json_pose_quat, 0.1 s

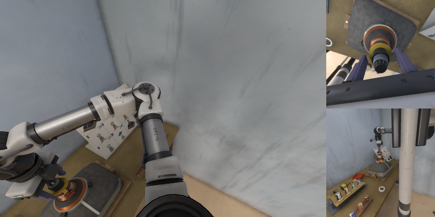R 302 403 268, 1 1 -100, 93 37 1, 63. Base. Head 13 41. Camera 252 19 728, 73 17 -66, 23 -97 0
{"arm": {"position": [0.302, 0.403, 0.268], "rotation": [0.001, -0.563, -0.827, -0.005], "gripper": 0.063}, "base": [0.000, 0.000, 0.000], "head": [0.227, 0.717]}

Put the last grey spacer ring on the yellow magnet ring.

{"arm": {"position": [0.302, 0.403, 0.299]}, "head": [0.229, 0.717]}
